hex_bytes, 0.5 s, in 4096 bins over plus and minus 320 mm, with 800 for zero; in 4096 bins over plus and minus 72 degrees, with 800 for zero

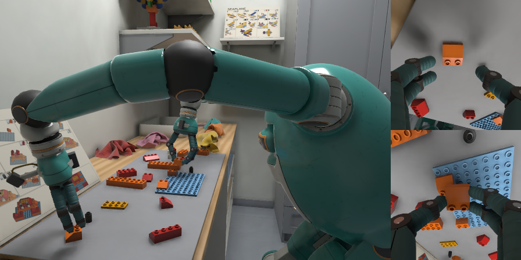R -52 259 960, -18 96 -19, 91 9 -39, 27, tips 0 -20 145, 12 24 146, -12 24 147. L -255 277 559, 18 97 17, -47 -7 88, 53, tips 0 36 146, 12 -35 147, -12 -34 147. Base. Camera 338, 0 16 99, 100 -1 0

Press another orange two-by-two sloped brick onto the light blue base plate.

8178AC8677CF7EB6F6E8680080080080080080080080080080080080080080080093E800800800800800800800800800800800800
